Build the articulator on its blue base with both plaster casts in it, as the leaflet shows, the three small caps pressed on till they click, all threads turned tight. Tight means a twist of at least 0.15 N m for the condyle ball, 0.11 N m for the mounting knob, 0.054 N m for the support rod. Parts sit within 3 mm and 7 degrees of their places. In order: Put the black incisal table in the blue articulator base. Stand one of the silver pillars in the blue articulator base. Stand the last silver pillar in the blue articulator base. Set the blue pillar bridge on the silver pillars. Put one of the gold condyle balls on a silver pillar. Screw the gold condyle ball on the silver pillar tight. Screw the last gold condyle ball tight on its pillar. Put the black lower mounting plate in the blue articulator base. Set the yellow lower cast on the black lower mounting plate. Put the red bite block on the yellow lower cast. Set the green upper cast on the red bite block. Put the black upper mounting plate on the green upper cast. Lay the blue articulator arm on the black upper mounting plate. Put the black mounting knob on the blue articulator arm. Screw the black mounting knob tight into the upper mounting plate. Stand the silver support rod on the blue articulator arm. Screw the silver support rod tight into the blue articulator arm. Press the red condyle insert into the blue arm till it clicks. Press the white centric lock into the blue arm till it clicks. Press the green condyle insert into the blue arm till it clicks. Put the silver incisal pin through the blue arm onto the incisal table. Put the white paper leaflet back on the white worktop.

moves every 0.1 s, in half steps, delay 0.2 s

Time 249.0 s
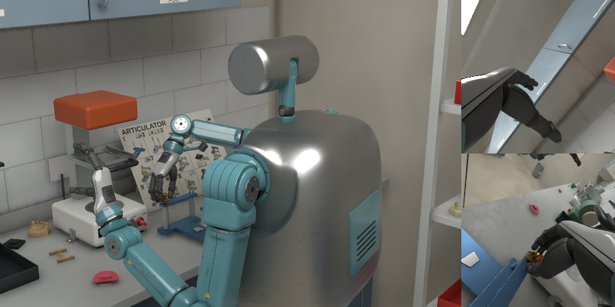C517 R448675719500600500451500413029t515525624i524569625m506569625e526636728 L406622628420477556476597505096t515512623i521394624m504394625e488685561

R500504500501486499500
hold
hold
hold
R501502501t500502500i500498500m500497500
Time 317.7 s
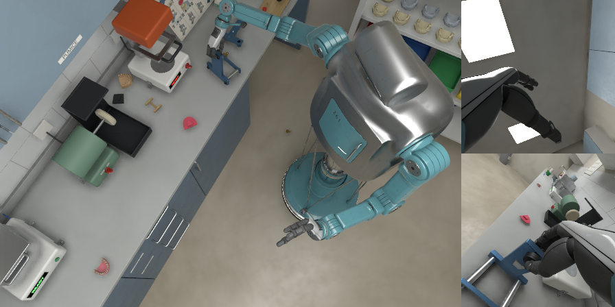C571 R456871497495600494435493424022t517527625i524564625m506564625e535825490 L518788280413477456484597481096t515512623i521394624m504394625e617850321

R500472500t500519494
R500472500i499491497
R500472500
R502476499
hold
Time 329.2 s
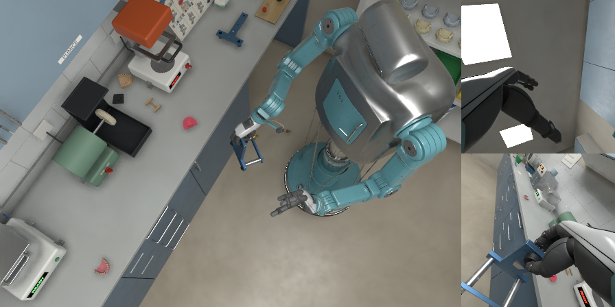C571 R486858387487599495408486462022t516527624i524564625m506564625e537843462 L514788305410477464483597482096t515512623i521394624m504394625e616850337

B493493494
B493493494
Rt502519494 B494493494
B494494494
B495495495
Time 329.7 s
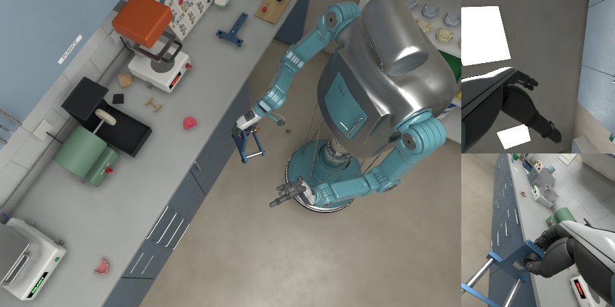C571 R487858395487599495408486465022t516527625i524564625m506564625e540843469 L514788312409477466482597483096t515512623i521394624m504394625e616850342

Rt501520494 B496496496
B496496497
B497497498
B499499498
hold
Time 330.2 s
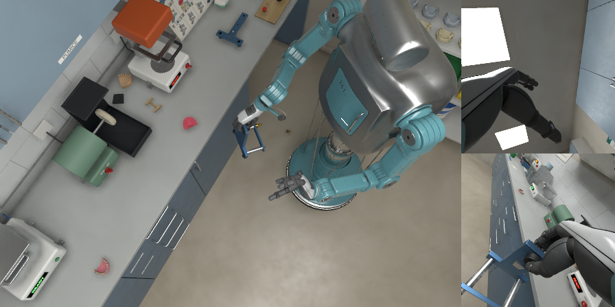C571 R488858400487599495407486466022t515527625i524564625m506564625e542843473 L513788317408477467482597483096t515512623i521394624m504394625e616850345

B499499499
B498498499
Rt502520494 B497497498
B496496496
B495495495
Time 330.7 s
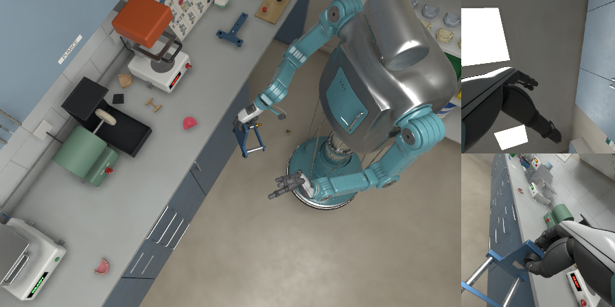C571 R488858402487599495407486466022t516527625i524564625m506564625e543843475 L513788318408477468482597483096t515512623i521394624m504394625e616850346

B494494495
B493493494
B493493494
B493493494
B493493494
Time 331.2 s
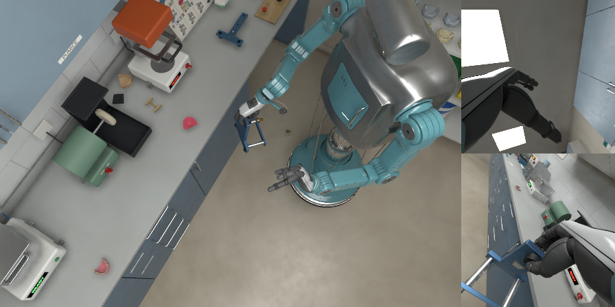C571 R490858409487599496406486468022t516527625i524564625m507564625e546843480 L513788325407477470482597484096t515512623i521394624m504394625e617850350

B494493494
B494494494
B494494494
B495495495
B496496496
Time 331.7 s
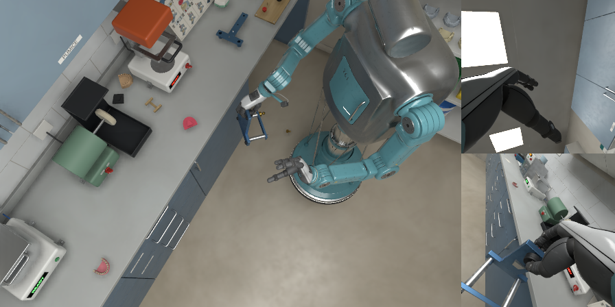C571 R492858416487599496405486471022t516527625i524564625m507564625e549843487 L513788332407477472481597484096t515512623i521394624m504394625e617850355

B496497497
B497497498
hold
hold
B499499499
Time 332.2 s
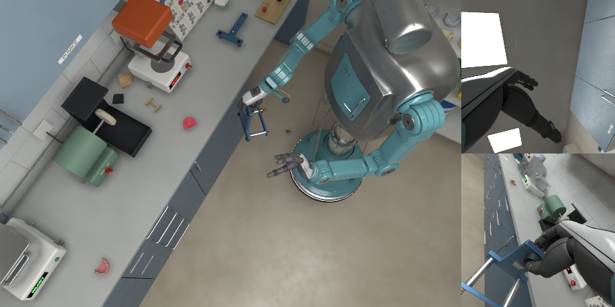C571 R493858420486599496405486472022t516527625i524564625m506564625e551843490 L513788335406477473481597484096t515512623i521394624m504394625e617850357

B498498498
B497497497
B496496496
B495494495
B494494495
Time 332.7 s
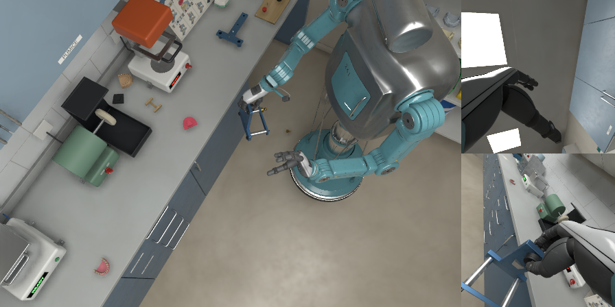C571 R493858422486599496405486473022t516527625i524564625m507564625e552843492 L513788338406477474481597484096t515512623i521394624m504394625e617850359

B493494494
B493493494
B493493494
B493493494
B494493493
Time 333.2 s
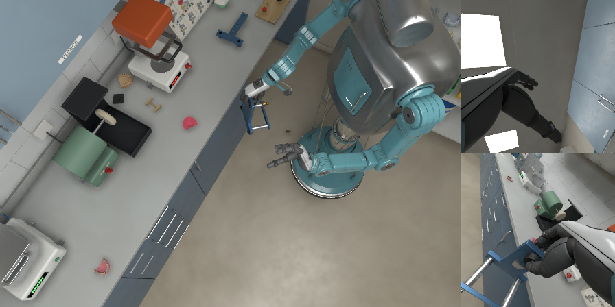C571 R495858430486599497404486475022t516527625i524564625m507564625e556843498 L513788345406477476481597485096t515512623i521394624m504394625e618850363

B494494494
B494494495
B495495496
B496496496
B497497497
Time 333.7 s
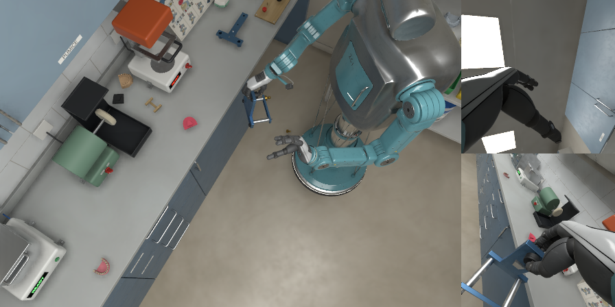C571 R498858437486599497404486477022t516527625i524564625m507564625e559843503 L513788351405477478480597485096t515512623i521394624m504394625e619850368

B498498498
hold
B499499499
B499498499
B498498498
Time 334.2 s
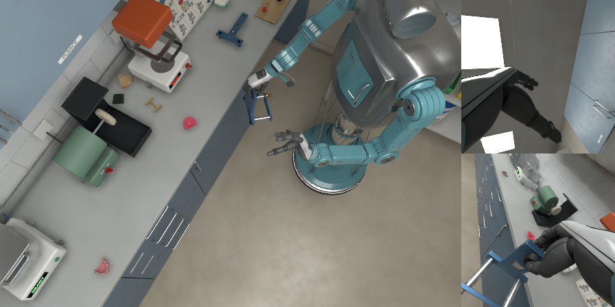C571 R498858439486599497404486477022t516527625i524564625m507564625e561843505 L513788353405477479480597485096t515512623i521394624m504394625e619850369

B497497497
B495495496
B494494495
B494494494
B494494494
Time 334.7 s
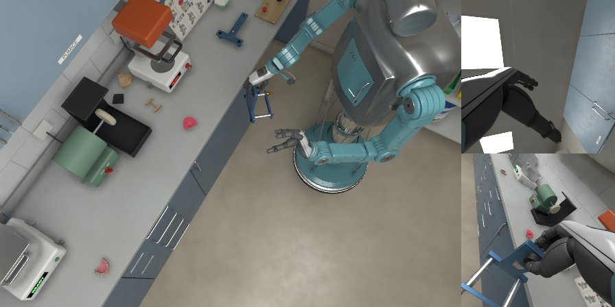C571 R500858443486599497403486479022t516527625i524564625m507564625e563843509 L514788357405477480480597486096t515512623i521394624m504394625e619850372

B493493494
B493493494
B493493494
B494493494
B494494494
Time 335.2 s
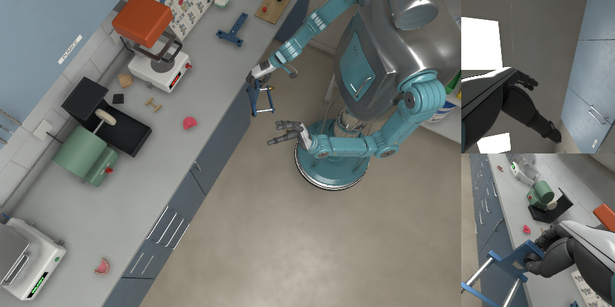C571 R502858451486599497403486481022t516527625i524564625m507564625e567843514 L514788365404477482480597486096t515512623i521394624m504394625e620850376

B494495495
B495495496
B496496496
B497497497
B498498498
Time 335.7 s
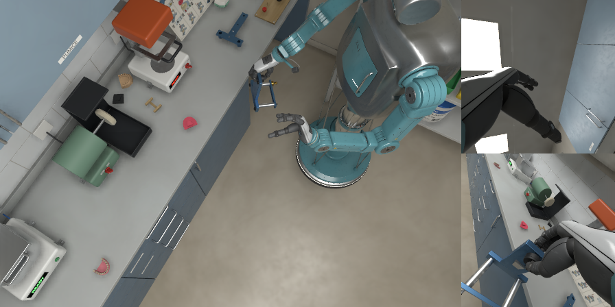C571 R505858457486599498402486483022t516527625i524564625m507564625e571843519 L515788370404477484479597487096t515512623i521394624m504394625e621850380

hold
B500499499
B499499499
B497498498
B496496497
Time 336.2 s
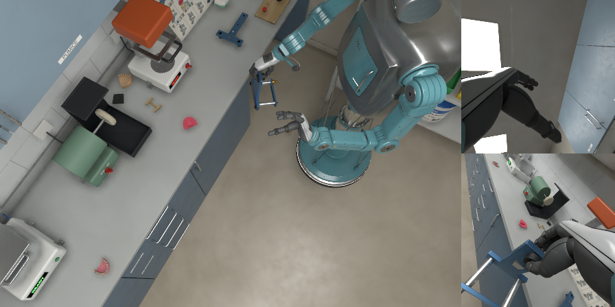C571 R505858458486599498402486483022t516527625i524564625m507564625e572843520 L515788372404477485479597487096t515512623i521394624m504394625e621850381

B495495496
B495494495
B494494494
B494494494
B493493494
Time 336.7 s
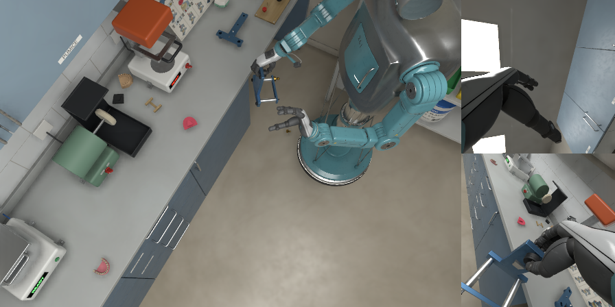C571 R507858464486599498402486485022t516527625i524564625m507564625e575843524 L515788377404477486479597487096t515512623i521394624m504394625e622850384

B493493494
B493493494
B493493494
B494494494
B495495495
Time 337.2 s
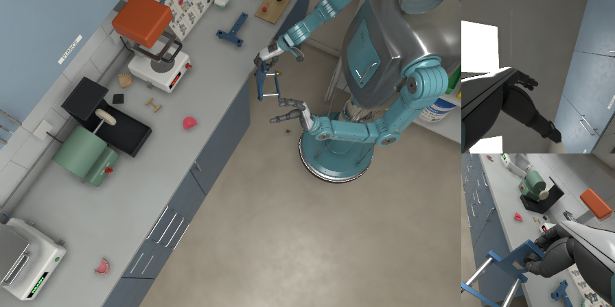C571 R510858471486599498402486487022t516527625i524564625m507564625e580843530 L517788384403477489479597488096t515512623i521394624m504394625e624850389

B495495496
B496496496
B497497497
hold
hold
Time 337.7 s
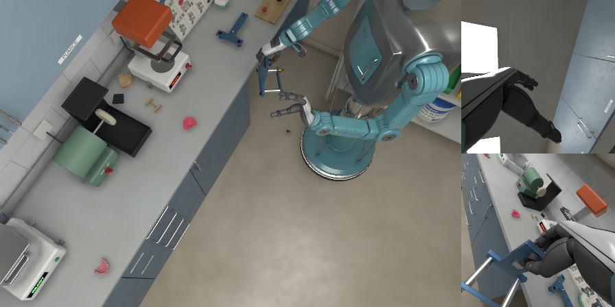C571 R513858476486599499402486489022t516527625i524564625m507564625e583843534 L518788389403477490479597488096t515512623i521394624m504394625e624850392

B499499499
B498498498
Ri498491498 B497496497
B495495495
B494494494
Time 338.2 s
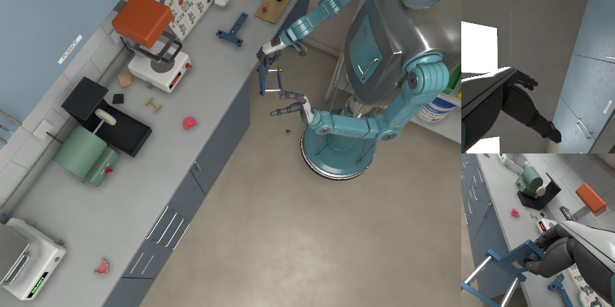C571 R513858477486599499402486490022t516527625i524564625m507564625e584843535 L518788391403477491478597488096t515512623i521394624m504394625e625850393

Rt501520494i499491497 B494494494
Rt501518494m500493497 B494493494
Ri499492497 B493493494
Rt501517495 B493494495
Rt501519494m499493497 B494494495
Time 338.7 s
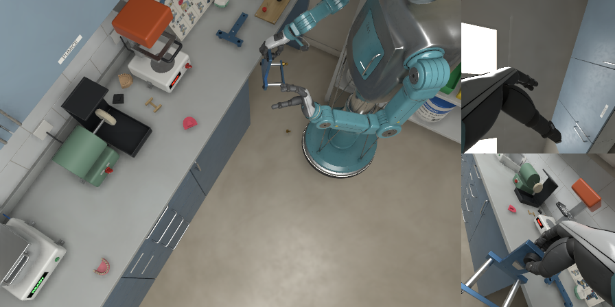C571 R517858484486599499401486492022t516527624i523564625m507564625e588843541 L519788397403477493478597489096t515512623i521394624m504394625e626850397

Rt501521494i499491498m499492497 B495495495
Rt501522493i499491497 B496496496
Ri499490497m500491496 B498497498
Rt502520494i499491497m500492497
Rt502519494
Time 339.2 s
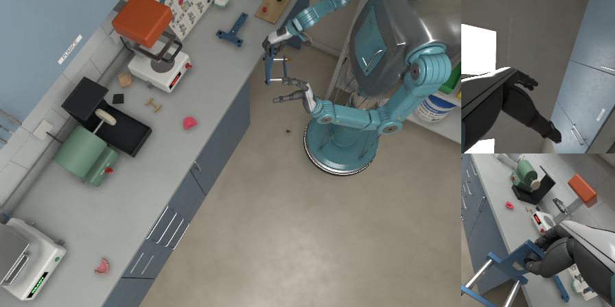C571 R519858489486599499401486494022t515527624i524564625m507564625e592843544 L520788402403477495478597489096t515512623i521394624m504394625e627850400

Rm499492497
hold
hold
R501500502
R500500500
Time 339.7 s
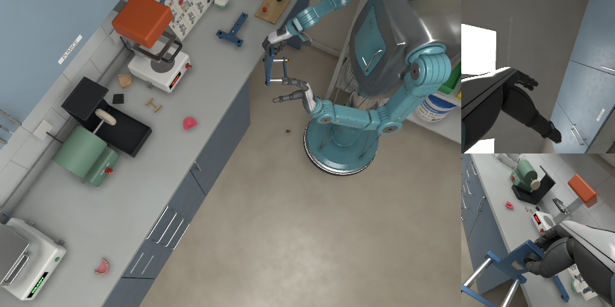C571 R519858489486599499401486493022t515527624i524564625m507564625e592843544 L520788402403477495478597489096t515512623i521394624m504394625e627850400

hold
R502494499t501518495
hold
hold
R502500499i499492498
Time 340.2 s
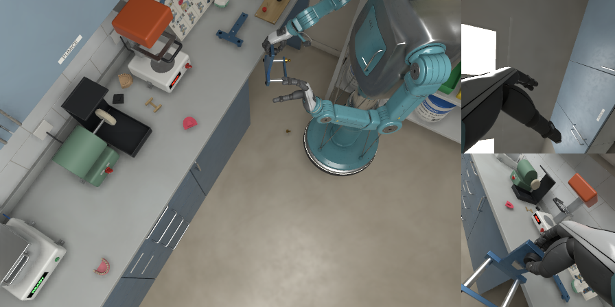C571 R519859489486599499401486493022t515527625i524564625m506564625e592843544 L520788402403477495478597489096t515512623i521394624m504394625e627850400

R503506498
R504518495500498500500
R504528492498496501500m499493497
R506540491499496503500
R507550488501496502500t502517495
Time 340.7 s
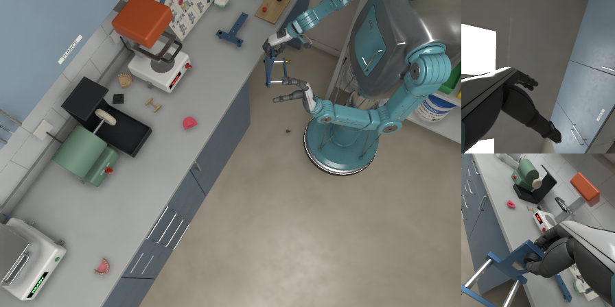C571 R520864488486599499401486492022t515527625i524564625m506564625e594844545 L520788402403477495478597489096t515512623i521394624m504394625e627850400

R509560485501494502500m500493497
R511568483498494501500
R511572483499494503500t501517495
R511570483499494503500
R509562485499494503500
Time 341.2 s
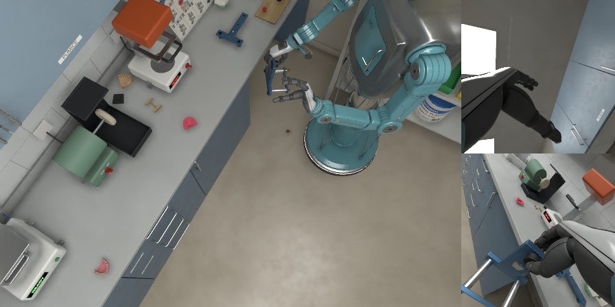C571 R522882484484599498402484487022t516527625i524564625m506564625e601847544 L520788402403477495478597489096t515512623i521394624m504394625e627850400

R508552487498494501500e506502498
R506540491i499493497
R504530495498498501500
R504518495
R504508495501498502500t501519495i499492498
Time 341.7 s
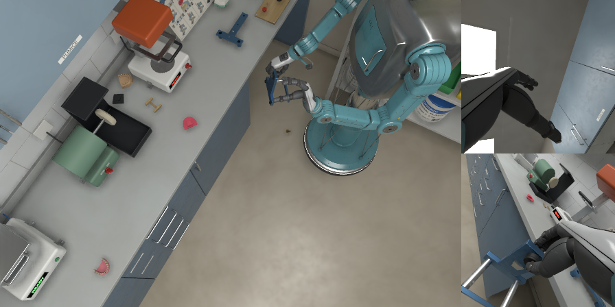C571 R523896481483599497403483483022t516527625i524564625m506564625e603848543 L520788402403477495478597489096t515512623i521394624m504394625e627850400

R502500496t501521493i499491497m499492496
R502498499500500500500t502522493i499490497m499491496
Rt502521493
hold
hold
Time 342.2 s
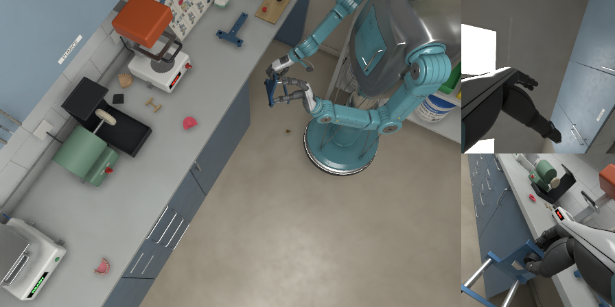C571 R524899481483598497403483483022t515527624i524564625m506564625e604848542 L520788402403477495478597489096t515512623i521394624m504394625e627850400

hold
hold
hold
hold
hold
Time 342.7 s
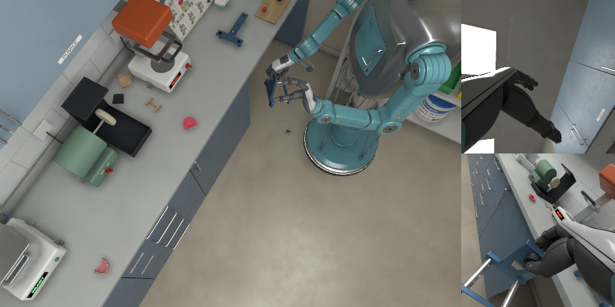C571 R524898481483599497403483483022t516527624i524564625m506564625e604848542 L520788402403477495478597489096t515512623i521394624m504394625e627850400

R500498500 L502504499
R500506500e507514496 L500512500e500512500
R500514500e510526493 L500520500e498522501
R503520501e510532493 L500524500e498528501
R500522500e508534494 L502528499e500532500
R500530500e507542493 L502536499e499538498
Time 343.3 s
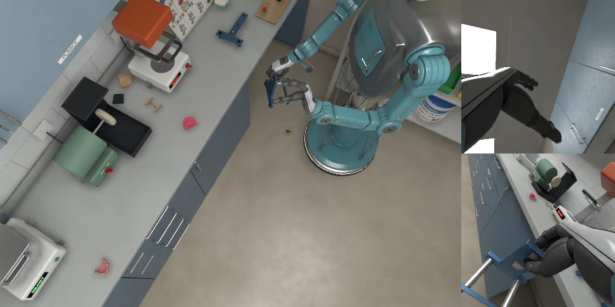C571 R524902481483599497403483483022t516527624i524564625m506564625e605853541 L520792402403477494478597489096t515512623i521394624m504394625e627854401

R500538500i498490497e509546492 L500542500e500542500
R502544499e509546492 L500548500e503542501
R502548499t501521493e508544490 L501552502e506542501
R502542499e507544493 L501548502e503542501
R502536499e507544496 L502542499e500542500
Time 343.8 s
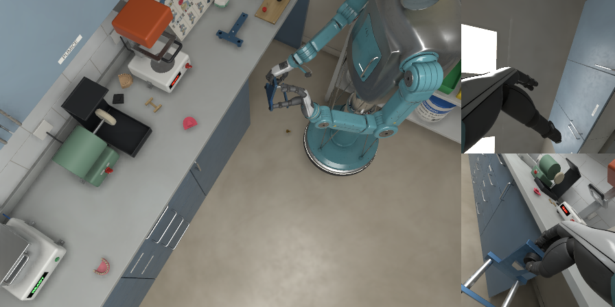C571 R524913481483599497403483483022t516528624i523564625m506564625e607864538 L520803402403477494478597489096t515512623i521394624m504394625e627865401

R500534500e505544497 L502540499e499542498
R500536500e503544498 L500540500e499542498
R500536500e503544498 L500540500e500542500
R502536499e505544497 L500542500e500542500
R502534499e503544498 L502540499e500542500
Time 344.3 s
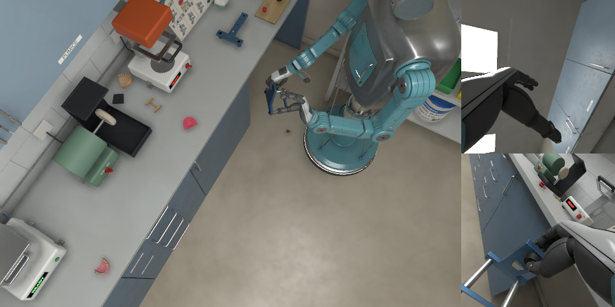C571 R524925481483599497403483483022t515528624i523564625m506564625e609876537 L520815402403477495478597489096t515512623i521394624m504394625e627877400

R500536500e503544498 L502540499e500542500
R501536502e503544498 L500540500e500542500
R502538499e505544497 L500544500e500542500
R502536499e502544496 L501542502e500542500
R502534499e502544496 L500540500e500542500
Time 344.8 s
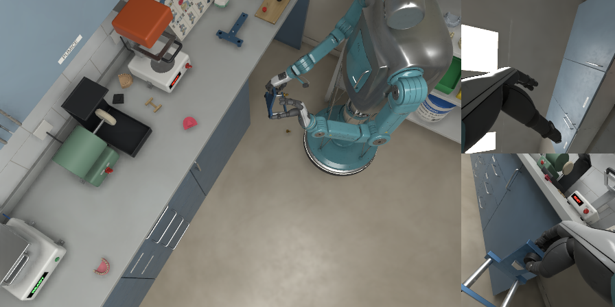C571 R524936481483598497403483483022t515528624i523564625m506564625e610888536 L520826402403477494478597489096t515512623i521394624m504394625e627888400

R500534500e502542496 L500538500e500542500
R500534500e502542496 L502538499e500542500
R500538500500500500500e502542496 L502544499e502542499
R501538502e502542496 L500544500e502542499
R503536501e503542498 L500540500e500542500
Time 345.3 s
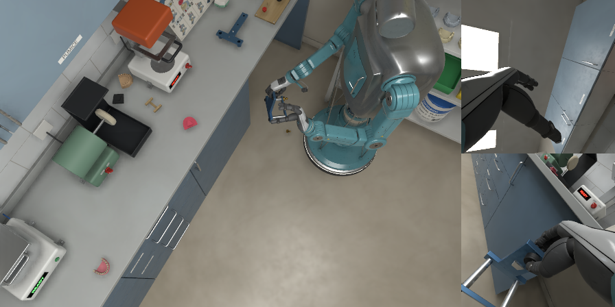C571 R524948481483599497403483483022t515528624i523564625m506564625e611900535 L520837402403477494478597489096t515512623i521394624m504394625e627900400

R502534499e502542496 L500538500e498542501
R500534500e501542497 L500538500e500542500
R500534500e501542497 L500538500e500542500
R502536499e502542496 L500542500e502542499
R502536499e504542495 L500542500e502542499
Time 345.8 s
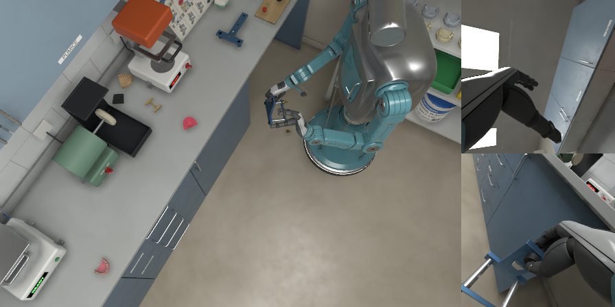C571 R524959481483599497403483483022t515528624i523564625m506564625e611911534 L520849402403477494478597489096t515512623i521394624m504394625e627911400

R502534499e502542496 L501538502e500542500
R500536500e502542496 L501540502e500542500
R500538500e502542496 L500544500501500497500e503542501
R500536500t501521493e502542496 L502542499e502542499
R500534500e502542496 L502540499500500500500e500542500
